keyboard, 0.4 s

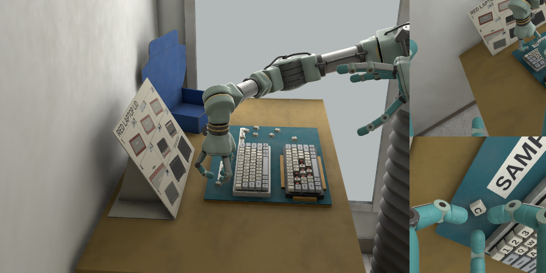R 26 767 1312, -1 100 -1, 100 0 -9, 26, tips 0 -21 132, 18 10 132, -18 10 133. L 306 400 1030, -89 37 28, 28 -5 96, 142, tips 0 82 147, 71 -41 147, -71 -41 147. Camera 802, -1 43 90, 100 2 0

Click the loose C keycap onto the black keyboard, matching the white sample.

R> f7
